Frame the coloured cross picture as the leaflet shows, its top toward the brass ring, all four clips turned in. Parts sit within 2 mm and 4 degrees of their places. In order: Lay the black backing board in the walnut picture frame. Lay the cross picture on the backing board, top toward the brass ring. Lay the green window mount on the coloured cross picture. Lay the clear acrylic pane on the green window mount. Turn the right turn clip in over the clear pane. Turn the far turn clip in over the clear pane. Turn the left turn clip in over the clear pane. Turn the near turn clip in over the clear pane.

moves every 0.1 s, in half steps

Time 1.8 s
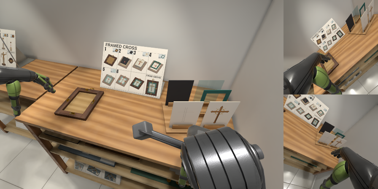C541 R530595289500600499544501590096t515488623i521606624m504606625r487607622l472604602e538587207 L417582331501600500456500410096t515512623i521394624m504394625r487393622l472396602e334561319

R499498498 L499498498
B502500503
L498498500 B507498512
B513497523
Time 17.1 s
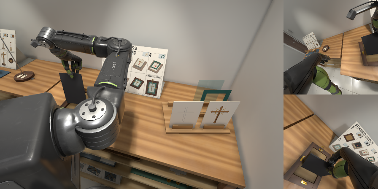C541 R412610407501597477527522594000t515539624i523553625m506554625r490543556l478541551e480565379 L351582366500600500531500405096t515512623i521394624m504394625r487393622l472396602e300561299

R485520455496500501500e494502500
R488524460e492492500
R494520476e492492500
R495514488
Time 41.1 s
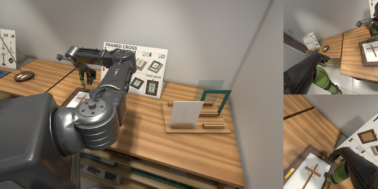C541 R418638426494596474522527594040t515519625i524574625m506574625r490540566l479539559e485576379 L351582366500600500531500405096t515512623i521394624m504394625r487393622l472396602e300561299

R567454482504496499500t500505500i500495500m500495500r500500501l501500500
R580444477504494499500i500496500m500495500r500500501
R585438476506494500500t500503500i500496500m500496500l500500501
R586438477506494500500t500504500i500496500m500495500
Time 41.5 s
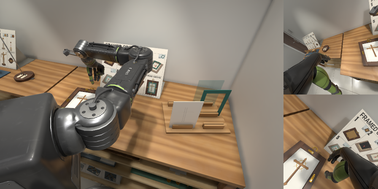C541 R435626421495598478519522596030t515524624i524569625m506570625r490540566l479539559e503571375 L351582366500600500531500405096t515512623i521394624m504394625r487393622l472396602e300561299

R589438475506494500500t500503499i500499500m500499500e582474461
R591440474504494499500t500508498i500497499m500497499r500500498l500500498e582478455
R593446474505496497500t500501500i500499500m500499500r500500499l501500500e577482450
R593454474505496497500t500504500i500497500m500497500r500500499l500500499
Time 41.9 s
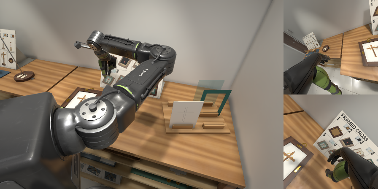C541 R455614417497598483515517597021t515530623i524566625m506566625r490540565l479539559e521566365 L351582366500600500531500405096t515512623i521394624m504394625r487393622l472396602e300561299

R596458471504494499500t501507499i499496500m500496499r500500497l500500497
R600460472504494499500t500499500i500501500m500499500r500500501l500500501
R602468472504496499500t500496501i500501501m500501501
R602476472504496499500l500500502
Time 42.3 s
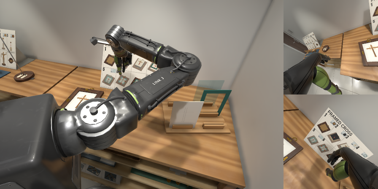C541 R477606411498599487512513598019t515531624i523565625m506564625r490540565l479539559e537568349 L352582366500600500531500405096t515512623i521394624m504394625r487393622l472396602e300561299

R603480471504496499500
R603486471504498499500
R604492473504498499500
R602496472502496499500
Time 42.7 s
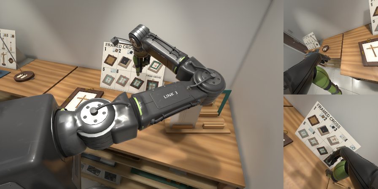C541 R500603405498600490509510599021t515529624i523565626m506565625r490540566l478539560e549572330 L352582366500600500531500405096t515512623i521394624m504394625r487393622l472396602e300561299

R603496471502496499500
R604496471504498499500
R604496471504498499500
R603496471e509522434
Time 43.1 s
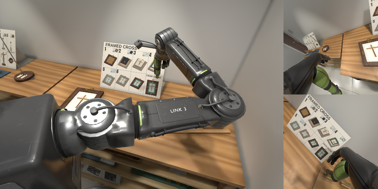C541 R523603399499600493507507600021t515529624i523565626m506565625r490540566l478539560e554575313 L352582366500600500531500405096t515512623i521394624m504394625r487393622l472396602e300561300

R603496471502498499500
R602498472504496499500
R604500471
R603496471505498497500
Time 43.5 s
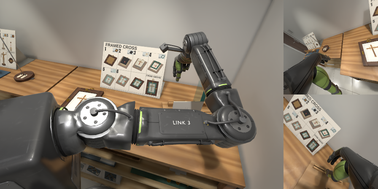C541 R546603393499600495505505600021t515529624i523565626m506565625r490540566l478539560e554579301 L352582366500600500531500405096t515512623i521394624m504394625r487393622l472396602e300561299

R604496471505498497500
R603496471504498499500e499512481
R604496473502496499500e498512491
R602498472502496499500e500506502
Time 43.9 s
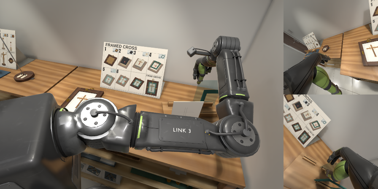C541 R569603387500600498503502600021t515529624i523565626m506565625r490540566l478539560e554581297 L352582366500600500531500405096t515512623i521394624m504394625r487393622l472396602e300561299

R602500474502498499500
R595504475
R582506478500500498500
R558504484
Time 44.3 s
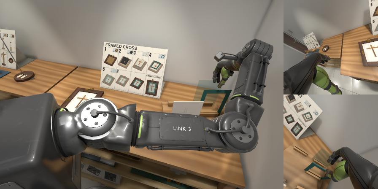C541 R590604382499600499502501600021t515529624i523565626m506565625r490540566l478539560e554580300 L352582366500600500531500405096t515512623i521394624m504394625r487393622l472396602e300561299

R535502491
R516500496500500498500
hold
hold
